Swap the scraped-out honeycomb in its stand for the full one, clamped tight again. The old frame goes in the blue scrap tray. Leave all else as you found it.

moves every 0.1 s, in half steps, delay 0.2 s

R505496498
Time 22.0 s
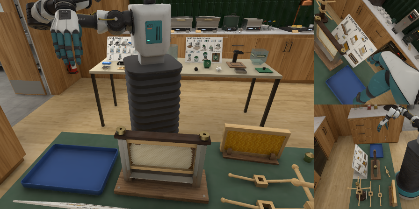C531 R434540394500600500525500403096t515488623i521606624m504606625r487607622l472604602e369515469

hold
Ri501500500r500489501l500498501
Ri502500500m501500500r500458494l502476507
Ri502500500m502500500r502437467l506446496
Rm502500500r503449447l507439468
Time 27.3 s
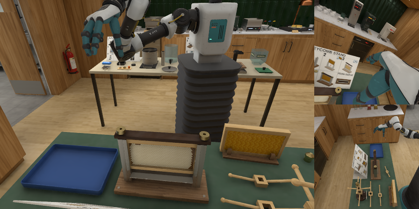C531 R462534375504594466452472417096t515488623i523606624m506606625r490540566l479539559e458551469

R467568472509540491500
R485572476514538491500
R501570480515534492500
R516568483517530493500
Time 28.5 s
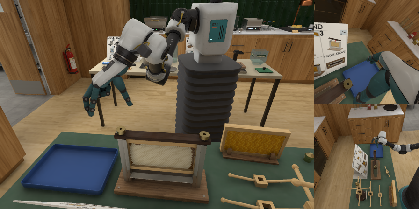C531 R464571364501600494410498457096t515488623i523606624m506606625r490540566l479539559e500571441

R520506501
R511500501502502501500
hold
hold
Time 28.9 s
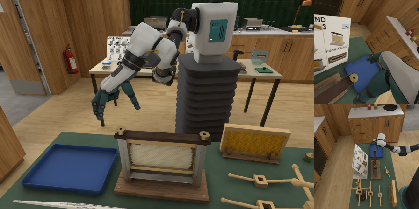C531 R469574364500600500408500460096t515488623i523606624m506606625r490540566l479539559e506571438

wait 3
R503492504
R504492505
hold
R503496504
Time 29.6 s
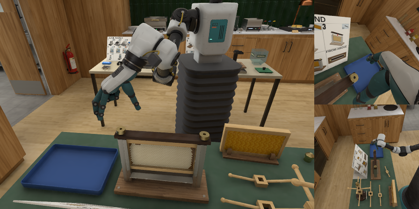C531 R469574364500600500408500460096t515488623i523606624m506606625r490540566l479539559e507571438

hold
hold
R500486487500508500500t500511501i500485501m500488500
R498478470500518500500
R498472456500526500500t500514501i501487500m500488500
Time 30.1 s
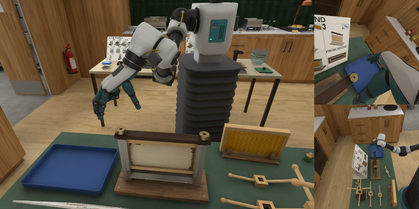C531 R469574364500600500408500461096t515488623i523605624m506606625r490540566l479539559e507571438

R499476454502532501500t500512500i501489500m500488500
R501492471499536502500t500512500i500488500m500488500
R503514495499536502500t500512500i500488500m500488500
R502542522499536502500t500511500i500495500m500489500
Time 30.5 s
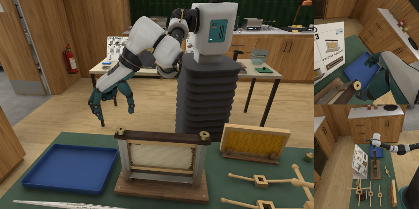C531 R468569354500600501402501480066t515505625i524585626m506588625r490540566l479539559e512559429

R505556539500534500500t500503500i500496500m500495500
R506554539500526500500t500502500m500496500
R507540531500520500500t500499500i500499500m500499500
R504520518t501512498i499494499m500493498r500500498l500500499
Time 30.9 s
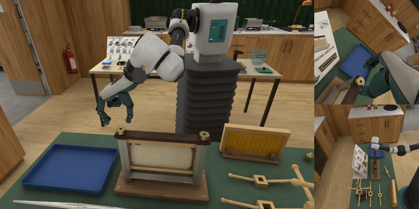C531 R469577358500600500400500503046t515516625i524577625m506577625r490540566l479539559e514560429

Rt500503500i500499500m500499500r500500499l500499500
Rt501513498i500494499m500494499r500500499l500500499
Rt499496501i500503501m500503501r500500501l500500501
Ri500503500
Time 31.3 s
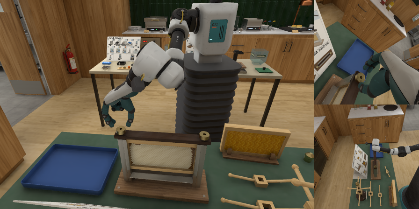C531 R469583362500600500401500511037t516521624i523573625m506573625r490540565l478539559e514564431

R503504504500502500500
R502514505t499500500i500499500m500499500
R502520505t500502500
R503518504t500506500i500495500m500495500
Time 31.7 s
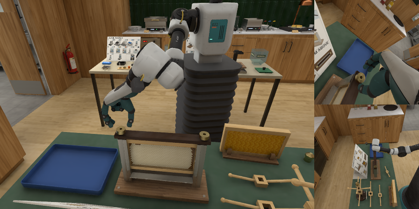C531 R469584362500600500401500512041t515519625i523575625m506575625r490540566l478539560e514564431

R503514504i500495500m500495500
R503510504t500505500i500495500m500495500
Rt500505500i500495500m500495500
Rt500504499i500498499m500498499
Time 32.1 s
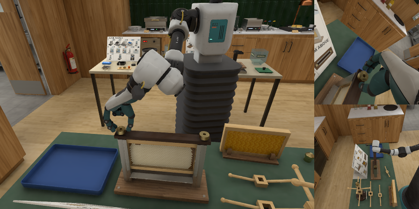C531 R469589362500600500401500512031t515524625i523570625m506570625r490540566l478539560e514566432

Rt501509498i500496499m500496499r500500498l501500498
Rt502517495i499492498m500493497r500500497
Rt502522493i499489497m500491497l501501497
Rt502520493r500500497
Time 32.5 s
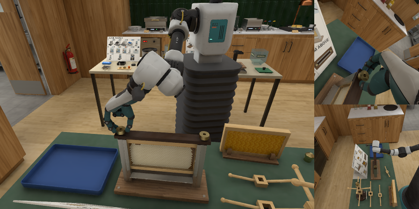C531 R469589362500600500401500512024t515528624i524567625m506566625r490540565l479539559e514567433

Rt502514496i499491498m500495498r500500497l501500498
Rr500500497l500500498
Rr500500497l500500498
Rl500500498
Rr500501497l500501498
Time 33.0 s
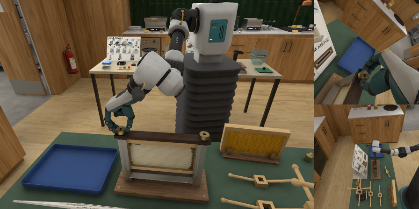C531 R469589362500600500401500512022t515529624i524567625m506565624r490540561l479540556e514567433

R501496503500494500500
R501496503500460500500r500501498l500501498
R501496503500422500500t502516495m500494498r500501498l500501498
R501496503498398499500t502515496
